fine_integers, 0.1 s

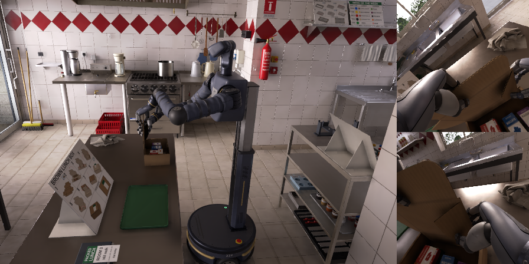R 556 -75 1017, 2 83 -56, 100 -2 0, 19, tips 16 32 123, 21 63 124, 4 68 124, -13 64 122, -28 65 109. L 564 24 1118, 0 0 -100, -100 3 0, 0, tips 15 -39 124, 19 -51 125, 3 -51 125, -13 -50 121, -29 -49 110. Base. Camera 497 1674 1740, -16 -91 -38, -99 16 3
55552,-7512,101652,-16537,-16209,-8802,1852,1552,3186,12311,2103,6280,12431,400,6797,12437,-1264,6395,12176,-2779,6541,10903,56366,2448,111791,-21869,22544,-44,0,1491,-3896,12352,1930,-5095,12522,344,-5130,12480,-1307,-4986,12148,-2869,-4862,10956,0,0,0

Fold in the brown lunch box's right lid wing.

55708,-7515,101637,-16539,-16197,-8794,655,1552,4086,12111,2097,5841,12356,399,6656,12486,-1264,6195,12176,-2800,6431,10900,56361,2431,111463,-21959,22480,7,36,1725,-6895,10854,1879,-3348,11674,380,-4814,12358,-1151,-4314,11795,-2814,-4698,10814,-2,-1,-2
